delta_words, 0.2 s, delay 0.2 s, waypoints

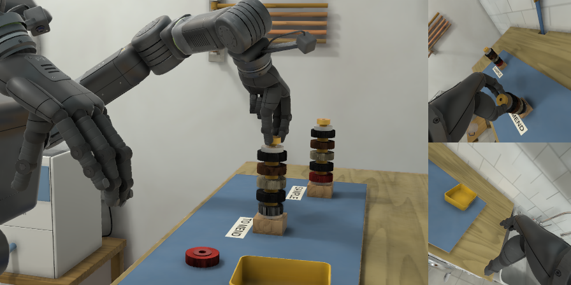R -147 151 575, 0 100 0, 96 0 -27, 96, tips 15 -12 123, 21 106 124, 4 106 125, -13 107 122, -28 104 102. L 109 172 1023, 0 100 0, -47 0 -88, 21, tips 15 -29 124, 24 -64 125, 6 -65 125, -10 -43 56, -22 -42 51. Camera 1233, 0 18 98, 100 -1 0

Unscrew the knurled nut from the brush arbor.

R up 1 away 1 tipaway 0 L away 1 ccw 2 close 15t503474490i497512496m500514495r500500500l500500500
